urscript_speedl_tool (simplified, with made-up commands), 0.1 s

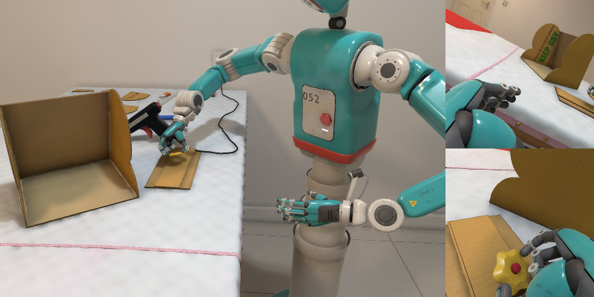R -122 396 869, 25 82 -52, -90 0 -44, 20, tips 11 10 72, 11 50 73, 4 29 44, -7 28 39, -14 27 36. L 146 378 626, -51 16 84, 86 2 52, 63, tips 10 8 81, 14 -69 82, 3 -70 83, -8 -70 80, -19 -69 68. Camera 435, 0 40 92, 100 0 0

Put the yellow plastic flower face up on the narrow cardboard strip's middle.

right: speedl(in_tool([-0.042, -0.010, 0.069, 0.00, 0.00, 0.00]), a=5)
right: rq_move(234)
right: set_thumb([0.000, 0.000, 0.000])
right: set_index([0.000, 0.000, 0.000])
right: set_middle([0.000, 0.000, 0.000])
right: set_ring([0.000, 0.000, 0.000])
right: set_little([0.000, 0.000, 0.000])
left: speedl(in_tool([0.000, 0.000, 0.000, 0.00, 0.00, 0.00]), a=5)
left: rq_move(0)
left: set_thumb([0.000, 0.000, 0.000])
left: set_index([0.000, 0.000, 0.000])
left: set_middle([0.000, 0.000, 0.000])
left: set_ring([0.000, 0.000, 0.000])
left: set_little([0.000, 0.000, 0.000])
